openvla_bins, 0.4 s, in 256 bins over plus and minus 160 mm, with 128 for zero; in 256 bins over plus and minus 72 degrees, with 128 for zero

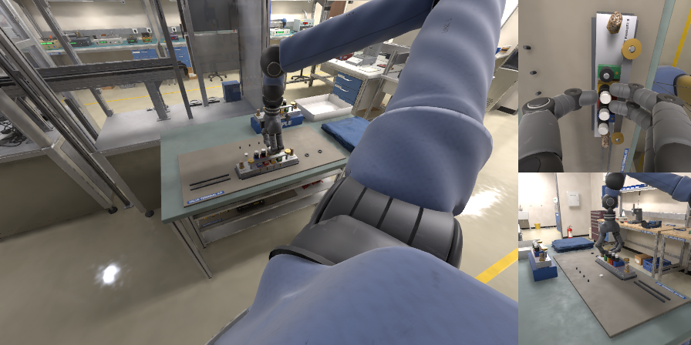R 52 -107 814, 1 72 70, 37 65 -67, 16, tips 0 -21 159, 15 16 160, -15 18 160. Base. Head -48 44. Camera 585, 0 -72 -70

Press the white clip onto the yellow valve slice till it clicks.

128 125 123 128 128 128 28 128 128 128 128 129 128 128 128 128 128 128 128 128 128
